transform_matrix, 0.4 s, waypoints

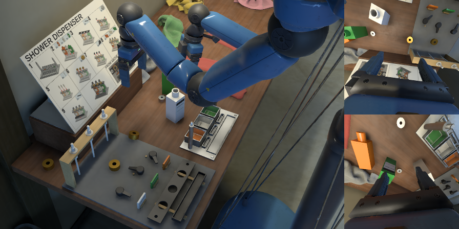R 491 -167 961, 11 13 -98, -78 63 -1, 74. L 575 62 1062, 0 0 -100, 0 100 0, 94. Base. Camera -10 925 1910, 32 -63 -71, -89 -46 1
right matrix: -0.617 -0.779 0.114 0.491 -0.767 0.627 0.133 -0.167 -0.175 -0.005 -0.985 0.961; gripper: 0.074
left matrix: -1.000 0.000 0.000 0.575 0.000 1.000 0.001 0.062 0.000 0.001 -1.000 1.062; gripper: 0.094
base: 0.000 0.000 0.000

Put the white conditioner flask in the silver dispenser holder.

right matrix: -0.295 -0.952 0.078 0.482 -0.920 0.305 0.244 -0.070 -0.256 0.000 -0.967 0.936
left matrix: -1.000 0.000 0.000 0.575 0.000 1.000 0.000 0.062 0.000 0.000 -1.000 1.062
